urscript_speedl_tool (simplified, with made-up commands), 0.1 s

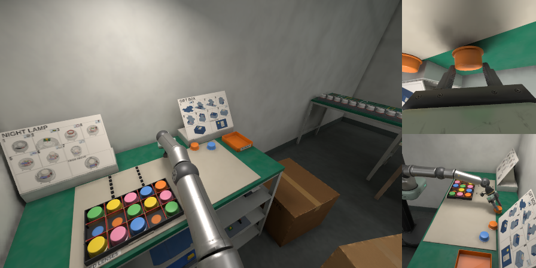R -214 652 907, -3 76 64, -99 7 -12, 58. Base. Camera 708, 0 52 86, 100 0 0

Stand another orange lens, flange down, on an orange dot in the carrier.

speedl(in_tool([-0.057, 0.007, -0.133, 0.29, -0.06, 0.34]), a=5)
rq_move(139)
set_base([0.000, 0.000, 0.00])
